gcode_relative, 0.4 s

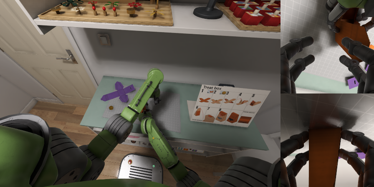R 461 40 834, 66 19 -73, -27 96 0, 48, tips 18 -35 146, 18 29 146, -18 26 145, -18 -29 145. L 501 -10 950, 1 0 -100, -27 96 -1, 46, tips 18 31 147, 18 -31 146, -18 -31 147, -18 31 147. Base. Camera 104 11 1582, 58 9 -81, 15 -99 0

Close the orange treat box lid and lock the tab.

T1 G91 G1 X0.2 Y0.9 Z0.1 A0.0 B0.0 C0.0 S33.5
T2 G91 G1 X-1.6 Y-0.3 Z-0.1 A0.0 B0.0 C0.0 S43.9
T2 M100 (index) 0.0 1.5 -0.7
T2 M100 (middle) 0.0 1.3 -0.4
T2 M100 (ring) 0.0 -0.8 -1.0
